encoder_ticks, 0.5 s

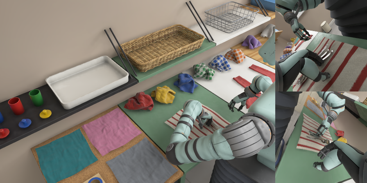R joints -18 20 6 140 78 -101 -5, 271 -239 62, 1 0 -100, 68 74 1, 20, tips 13 23 105, 17 56 105, 3 55 105. L joints 45 21 -59 96 87 -76 -19, 343 -58 17, 0 0 -100, 27 96 0, 32, tips 13 -17 105, 18 -62 105, 4 -62 105. Torso joints 237. Base. Camera -76 790 1028, 57 -51 -65, -69 -73 -4
1842,2273,2121,3643,2939,899,1992,20,13,23,105,17,56,105,3,55,105,2562,2290,1379,3140,3037,1178,1836,32,13,-17,105,18,-62,105,4,-62,105,237,0,0,2048

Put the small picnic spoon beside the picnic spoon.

1837,2260,2103,3652,2911,896,2002,31,13,18,105,17,62,105,3,61,105,2562,2303,1400,3180,3026,1157,1901,31,13,-17,105,18,-61,105,4,-61,106,237,0,0,2048
